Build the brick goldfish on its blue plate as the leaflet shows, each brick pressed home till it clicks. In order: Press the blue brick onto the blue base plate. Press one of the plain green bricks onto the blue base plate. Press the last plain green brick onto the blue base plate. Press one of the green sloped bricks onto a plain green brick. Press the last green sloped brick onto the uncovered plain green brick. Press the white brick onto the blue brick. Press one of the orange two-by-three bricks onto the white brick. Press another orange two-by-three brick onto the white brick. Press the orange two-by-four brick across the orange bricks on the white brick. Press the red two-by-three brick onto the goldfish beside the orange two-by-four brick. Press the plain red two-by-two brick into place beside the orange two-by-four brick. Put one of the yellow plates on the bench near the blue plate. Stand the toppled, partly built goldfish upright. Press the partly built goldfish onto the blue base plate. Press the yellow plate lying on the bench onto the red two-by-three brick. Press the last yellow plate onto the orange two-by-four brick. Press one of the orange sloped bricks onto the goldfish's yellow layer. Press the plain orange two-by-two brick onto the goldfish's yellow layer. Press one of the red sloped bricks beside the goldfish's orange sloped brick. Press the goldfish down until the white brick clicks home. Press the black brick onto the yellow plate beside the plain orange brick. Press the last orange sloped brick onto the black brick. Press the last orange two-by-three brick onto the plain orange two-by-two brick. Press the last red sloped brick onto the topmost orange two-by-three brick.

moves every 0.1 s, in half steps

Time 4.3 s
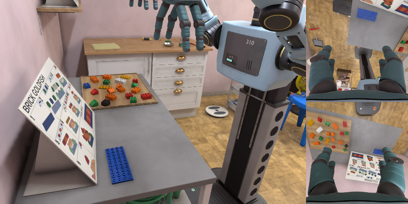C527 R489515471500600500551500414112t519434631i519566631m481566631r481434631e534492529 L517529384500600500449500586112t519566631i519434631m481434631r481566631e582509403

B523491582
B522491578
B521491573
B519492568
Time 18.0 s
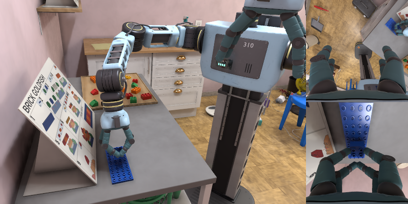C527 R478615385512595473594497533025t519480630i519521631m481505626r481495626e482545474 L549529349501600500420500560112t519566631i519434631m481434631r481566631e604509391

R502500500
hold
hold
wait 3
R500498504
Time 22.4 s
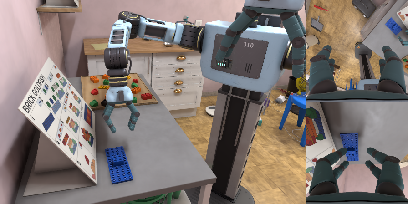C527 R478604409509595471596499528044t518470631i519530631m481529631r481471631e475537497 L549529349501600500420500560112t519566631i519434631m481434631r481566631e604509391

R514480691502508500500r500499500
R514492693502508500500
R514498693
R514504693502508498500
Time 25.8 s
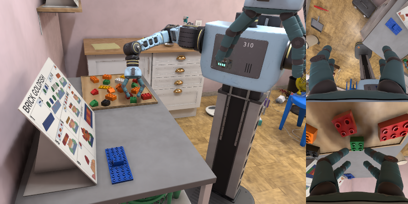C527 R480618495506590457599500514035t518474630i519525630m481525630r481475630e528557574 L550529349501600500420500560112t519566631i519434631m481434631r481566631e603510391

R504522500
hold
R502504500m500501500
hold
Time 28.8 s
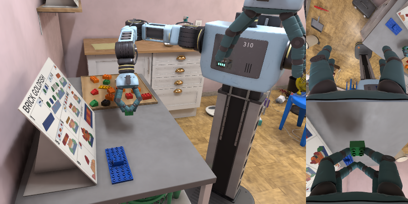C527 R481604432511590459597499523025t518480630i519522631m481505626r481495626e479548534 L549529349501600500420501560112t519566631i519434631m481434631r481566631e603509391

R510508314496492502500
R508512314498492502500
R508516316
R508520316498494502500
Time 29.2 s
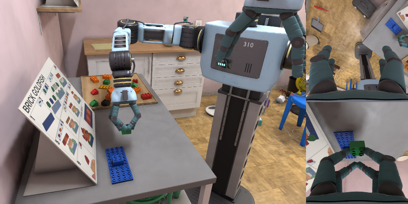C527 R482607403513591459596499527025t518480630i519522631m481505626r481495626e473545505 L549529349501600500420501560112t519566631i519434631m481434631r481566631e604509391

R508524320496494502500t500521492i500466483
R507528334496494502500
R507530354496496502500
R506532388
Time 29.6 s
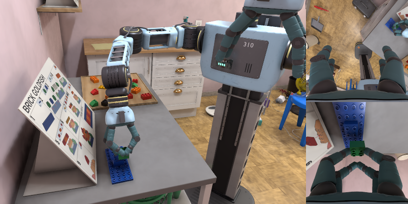C527 R483611378514590460595499531025t518480630i519521631m481505626r481495626e479549479 L549529349501600500420500560112t519566631i519434631m481434631r481566631e604509391

R504530422496498504500
R501522456
hold
hold
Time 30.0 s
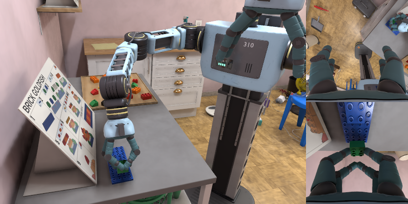C527 R483614370514590459595500532025t518480630i519521631m481505626r481495626e485552468 L550529349501600500420500560112t519566631i519434631m481434631r481566631e604509391

hold
hold
R502500502
R502502502
R500514502500500496500
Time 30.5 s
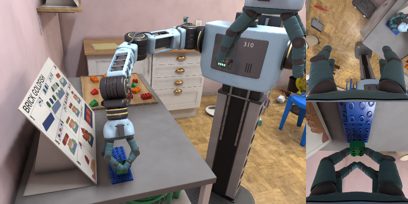C527 R483615370513590458595501532025t518480630i519521631m481505626r481495626e485552468 L550529349501600500420500560112t519566631i519434631m481434631r481566631e604509391

R500528502502498494500
R500534500
R500532502
R500522502
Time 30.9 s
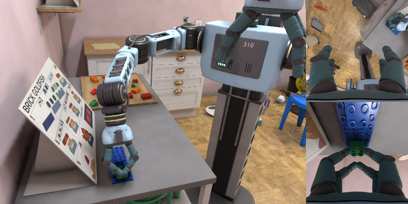C527 R483620370516590459595498532025t518480630i519521631m481505626r481495626e487555467 L549529349501600500420500560112t519566631i519434631m481434631r481566631e604509391

R502516502
R502510502
R502508502
R502514502
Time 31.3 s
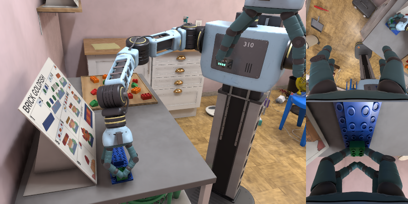C527 R483621370516590459595498532025t518480630i519521631m481505626r481495626e487556466 L550529349500600500420500560112t519566631i519434631m481434631r481566631e604509391

R502520500
R502524500
R502528498500500500500
Rt500522491i500468484
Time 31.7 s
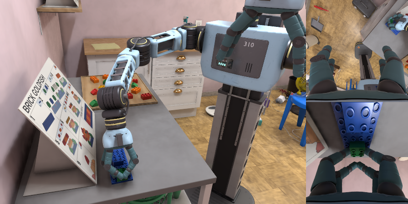C527 R483622370516590459595498532025t518480630i519521631m481505626r481495626e488557466 L550529349500600500420500560112t519566631i519434631m481434631r481566631e604509391

hold
R502512500
R502504502
R502500502
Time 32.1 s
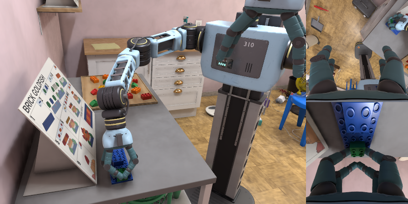C527 R482622370516590459595498532025t518481630i519522630m481505626r481495626e488557465 L550529349500600500420500560112t519566631i519434631m481434631r481566631e603509391

R502498502
hold
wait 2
Rt500511496i500482494m500492496r500508496
R504498502t500501500i500501500m500499500r500499500
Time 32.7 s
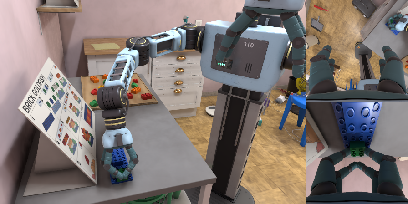C527 R482622369516590459595498532025t518481630i519522631m481506626r481495626e487556466 L550529349501600500420500560112t519566631i519434631m481434631r481566631e604509391

Rt500498500i500502500m500502500r500498500
R502496502t500496500i500504500m500504500r500496500
R502488502t500490500i500509500m500515502r500485502
R502476504t500489501i500509500m500518504r500482504
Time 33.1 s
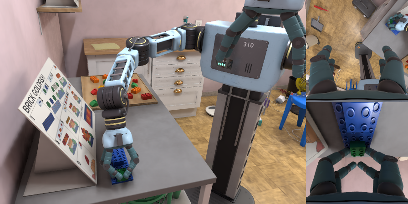C527 R483621369516590459595498532036t518475630i519527631m481511627r481489627e487556466 L550529349501600500420500560112t519566631i519434631m481434631r481566631e604509391

R499450516t500495501i500504500m500517504r500484504
R495426534500502500500i500499500m500511502r500489502
R484418576500506500500i500498500m500507501e447450580
R472422619500510500500r500496501e438446622
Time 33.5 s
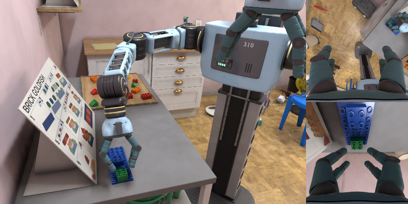C527 R482613373515590459595498531044t518470631i519531631m481527630r481473630e483551472 L550529349500600500420500560112t519566631i519434631m481434631r481566631e604509391

R465438655500514500500
R460454677500514498500
R460466685502516498500r500499500
R460476687502516498500
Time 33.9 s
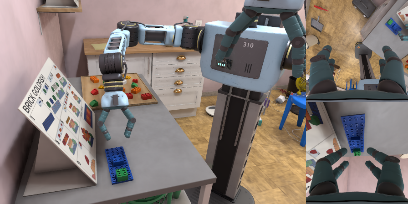C527 R475604398512589457597499524044t518470631i519530631m481529631r481470631e474545498 L549529349501600500420500560112t519566631i519434631m481434631r481566631e603509391

R460482687502516500500
R460488687502516500500
R460492687502516500500
R460494689502516498500
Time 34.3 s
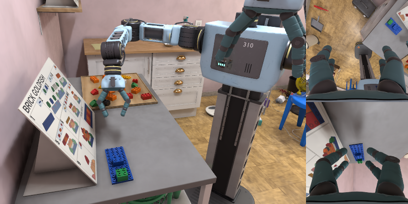C527 R468602426507589456599499515044t518470631i519530631m481529631r481470631e476546526 L549529349501600500420500560112t519566631i519434631m481434631r481566631e603509391

R460496689502516498500
R460498689502514500500
R460502687502516500500e600526631
R458504687502516500500e604530613
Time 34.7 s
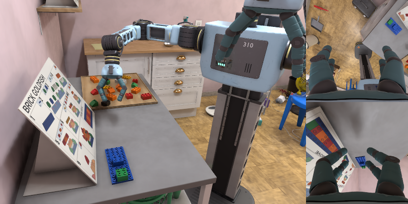C527 R461601455503589455600499506044t518470631i519530631m481529631r481470631e489550550 L549529349501600500420500560112t519566631i519434631m481434631r481566631e603509391

R458506687502516500500e609528600
R458506687502516500500e607530581
R460508689502516500500e604524567
R460510689504516500500e594518553
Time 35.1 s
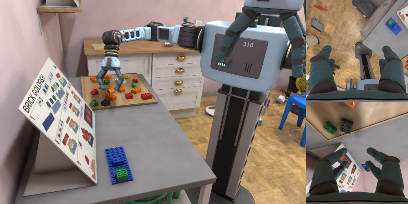C527 R454602483499589455600500498044t518470631i519530631m481529631r481470631e506555565 L550529349501600500420500560112t519566631i519434631m481434631r481566631e603509391

R460512689502516500500e585516541
R458512689502516500500e571512530
R458514689502516500500e557510522
R458516691502518500500e540508513
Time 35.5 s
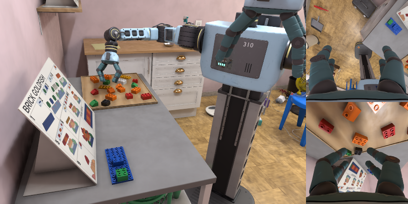C527 R447604512496589456599499489044t518470631i519530631m481529631r481470631e518557571 L550529349501600500420500560112t519566631i519434631m481434631r481566631e603509391

R458518689502518502500e528506509
R460520687502518502500e512502504
R462522675504516502500e498506498
R467524655504514502500
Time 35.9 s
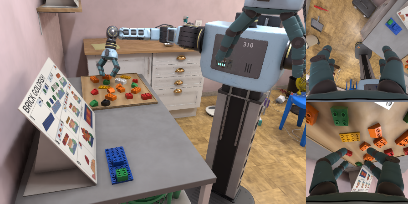C527 R441607540492589456598499481044t518470631i519530631m481529631r481470631e522558572 L550529349501600500420500560112t519566631i519434631m481434631r481566631e603510391

R474524621
R483524588502508500500
R490518554
R497510528
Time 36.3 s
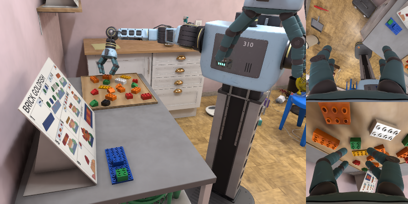C527 R437611555490590457597499476044t518470631i519530631m481529631r481470631e519559571 L549529349501600500420501560112t519566631i519434631m481434631r481566631e604509390

hold
hold
hold
hold
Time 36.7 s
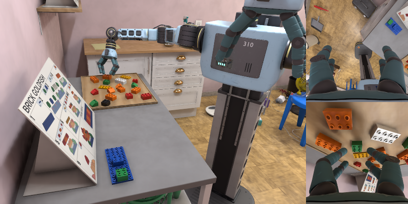C527 R437612557490590457597500476044t518470631i519530631m481529631r481470631e519559571 L550529349501600500420500560112t519566631i519434631m481434631r481566631e604509390

R497494484
R493490466502502502500
R491496456
R493502458
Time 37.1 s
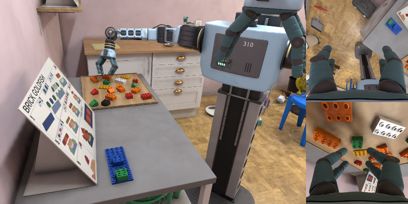C527 R435611552489590458597501475044t518470631i519530631m481529631r481470631e518558571 L550529349501600500420500560112t519566631i519434631m481434631r481566631e604509390

R495506472
R499504484
hold
hold
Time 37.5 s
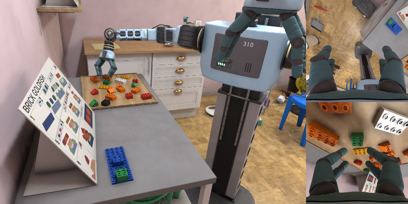C527 R435612550489590458597501475044t518470631i519530631m481529631r481470631e518558570 L550529349501600500420500560112t519566631i519434631m481434631r481566631e604509390

hold
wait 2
R502514500t500501500i500499500r500501500
R504532500t500505499i500493499m500494499r500507499
R504544500t500501500i500499500m500500501r500501500
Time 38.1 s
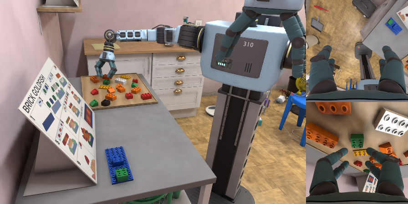C527 R435615550489590458597501475038t518473631i519527631m481527630r481473631e518559570 L550529349501600500420500560112t519566631i519434631m481434631r481566631e604509390

R504544500t500505499i500493499m500493499r500507499e494518496
R502534500500500500500t500499500i500501500m500501500r500499500
R502522500m500501500
Ri500503501
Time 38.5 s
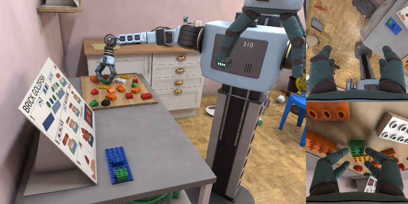C527 R435621549489590458597500475038t518473631i519527630m481527631r481473631e517561570 L549529349501600500420500560112t519566631i519434631m481434631r481566631e603509391

R504504500
hold
hold
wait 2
Rt500511500i500488499m500489500r500511500
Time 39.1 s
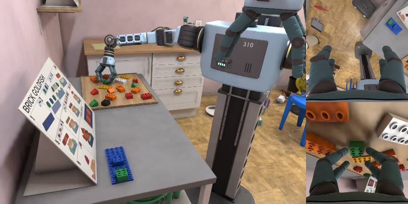C527 R435621549489590458597500475040t518472631i519528631m481527631r481473631e517561570 L550529349501600500420500560112t519566631i519434631m481434631r481566631e603509391

Ri500488499
Rt500505500i500494500m500495500r500505500
Rt500504498i500491497m500493498r500506498
Rt500512495i500478492m500483493r500517493
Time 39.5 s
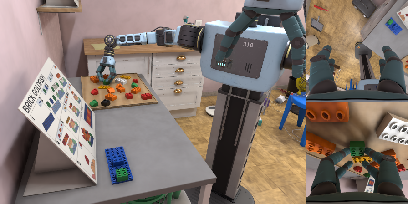C527 R435621549489590458597500475028t518479631i519523631m481519631r481481630e517561570 L550529349501600500420500560112t519566631i519434631m481434631r481566631e603509391

Rt500520491i500468484m500473486r500527486
Ri500469485m500479488r500522488
Rt500521492i500466484m500485492r500515492
hold
hold
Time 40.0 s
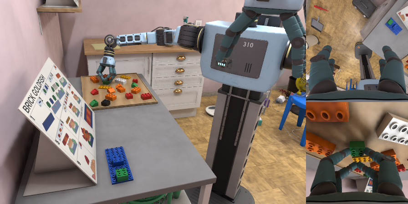C527 R435621549489590458597500475025t518480630i519521631m481505626r481495625e517561570 L550529349501600500420500560112t519566631i519434631m481434631r481566631e603509391

R502472498500498500500
R504444490500492500500
R513416462500474500500
R524404433500452500500e486476498
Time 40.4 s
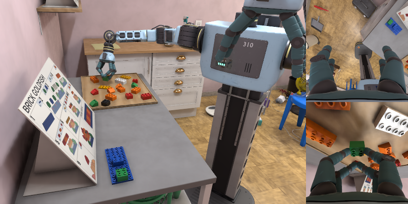C527 R436613547491590458598500481025t518480630i519521631m481505626r481495626e517559570 L550529349501600500420501560112t519566631i519434631m481434631r481566631e603509391

R533412403498432500500e472482491
R538428387498418500500e457488483 Le498502502
R540448377498410498500e449486476
R542460373500408498500e439486470
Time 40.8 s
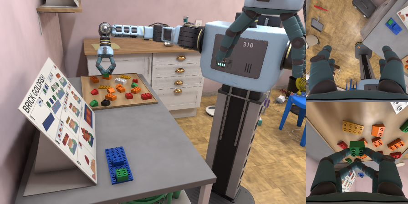C527 R441602530509590458597501522025t518480630i519521631m481505626r481495626e512556568 L549529349501600500420500560112t519566631i519434631m481434631r481566631e603510391

R542472373500406498500e435488464
R542478373500406500500
R542484375498404500500
R542490375498406500500
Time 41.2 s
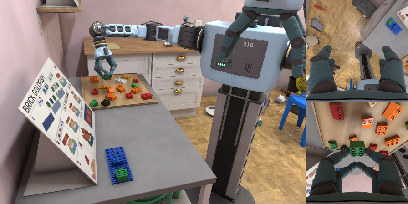C527 R447599511528590468575500567025t518480630i519521631m481505626r481495626e502554563 L549529349501600500420501560112t519566631i519434631m481434631r481566631e603509391

R542494377498406498500
R540496377498406498500
R538498377498406500500
R538502377498406500500
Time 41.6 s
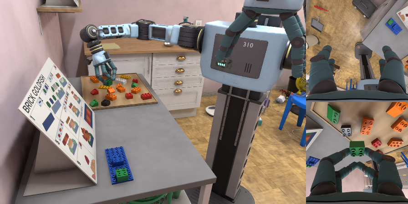C527 R453599492541590486533500594025t518480630i519521631m481505626r481495626e490550552 L549529349501600500420501560112t519566631i519434631m481434631r481566631e603509391

R538504379500408500500
R536506379500408500500
R534508379500408500500
R534510379498408500500e450482368
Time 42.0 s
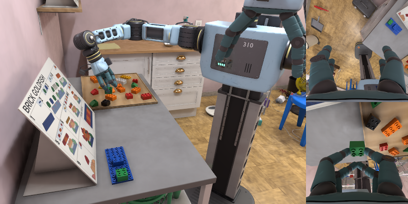C527 R458600474543590508484499599025t518480630i519521631m481505626r481495626e479548535 L549529349501600500420501560112t519566631i519434631m481434631r481566631e603509391

R534512377498408500500e458480359
R532512379498408500500
R532514379498408502500
R530514379498408502500
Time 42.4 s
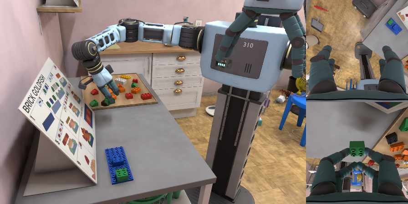C527 R462602455535590527439500579025t518480630i519521631m481505626r481495626e474545514 L549529349501600500420501560112t519566631i519434631m481434631r481566631e603509391

R530516377498408502500
R528518375498408500500
R528522373498406500500
R528524373498406500500
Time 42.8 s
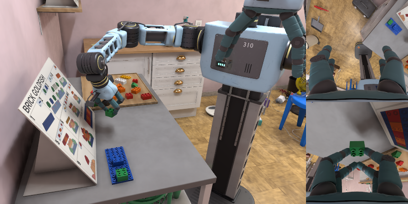C527 R466605436519590540408501540025t518480630i519521631m481505626r481495626e475545490 L549529349501600500420501560112t519566631i519434631m481434631r481566631e603509391

R528526373498406502500
R528528375498408502500
R526530383498414502500
R523530395498424502500
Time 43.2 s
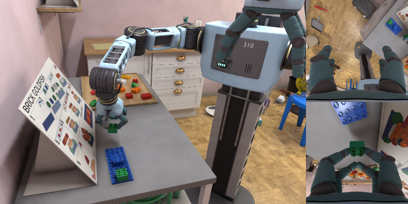C527 R469610417498590544400501493025t518480630i519521631m481505626r481495626e484547469 L549529349501600500420500560112t519566631i519434631m481434631r481566631e603509391

R517530416498440502500
R512528440498456502500
R507518466
R502510486498486502500
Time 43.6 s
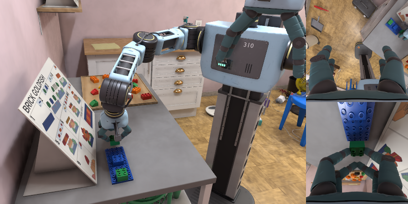C527 R471614407488590543404501471025t518480630i519521631m481505626r481495626e493550458 L550529349501600500420500560112t519566631i519434631m481434631r481566631e603509391

hold
hold
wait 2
R502498502
R502500502i500466483
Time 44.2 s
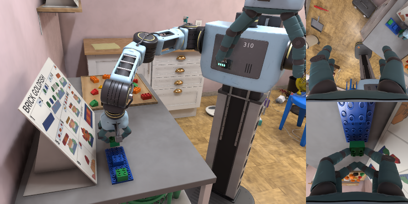C527 R470614407487590542405500469025t518480630i519521631m481505626r481495626e494550458 L550529349501600500420500560112t519566631i519434631m481434631r481566631e603509391

R504514500498500504500
R504528498496498506500
R504534498
R502530500
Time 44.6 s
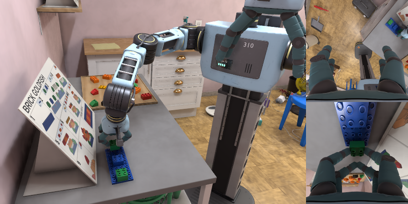C527 R471618406484590541405498468025t518480630i519521631m481505626r481495626e494552458 L550529349501600500420500560112t519566631i519434631m481434631r481566631e603509391

R502522502
R502516502
R502510504
R502508504
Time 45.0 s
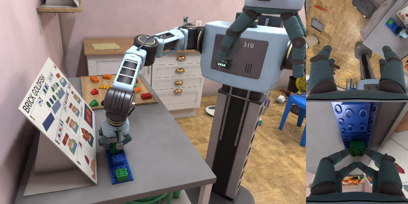C527 R471621406484590540405497468025t518480630i519521631m481505626r481495626e494553458 L550529349500600500420500560112t519566631i519434631m481434631r481566631e603509391

R502512504
R502518504
R500524504
R500526504
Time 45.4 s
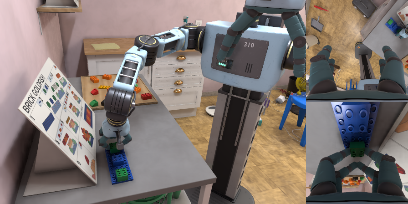C527 R471621406484590539405497468025t518481630i519521631m481505626r481495626e494554458 L550529349500600500420500560112t519566631i519434631m481434631r481566631e603509391

R500526504
hold
R500518504
R500510504
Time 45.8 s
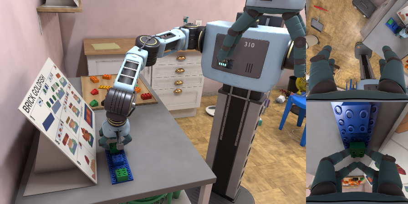C527 R471621406484591539405497468025t517481630i519522631m481505626r481495626e495554457 L550529349500600500420500560112t519566631i519434631m481434631r481566631e603509391

R500506504
R502504504
R502504504
hold
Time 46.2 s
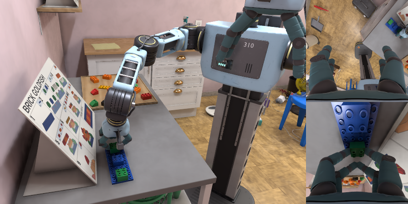C527 R471621406484590540405497468025t518481630i519522631m481505626r481495626e494554458 L550529349501600500420500560112t519566631i519434631m481434631r481566631e603510391

hold
R502500504
R502496504
R502494504500500500500
R504494506498500502500
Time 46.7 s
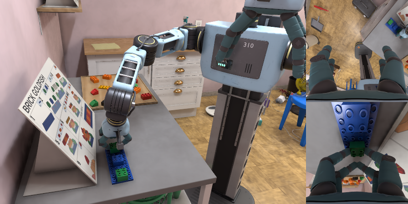C527 R471621406484590540405497468025t518480630i519521631m481505626r481495626e494553458 L550529349501600500420500560112t519566631i519434631m481434631r481566631e603509391

R504496506
R504500504
R502504504
R502506502
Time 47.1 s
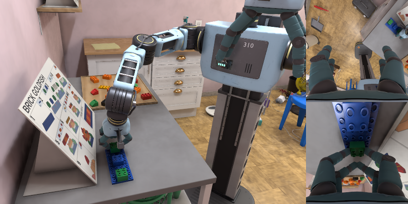C527 R471621407483591539405496468025t518480630i519521631m481505626r481495626e493553459 L550529349501600500420500560112t519566631i519434631m481434631r481566631e603509391

R502508502
R502508502i500467484
R500514502
R500520504
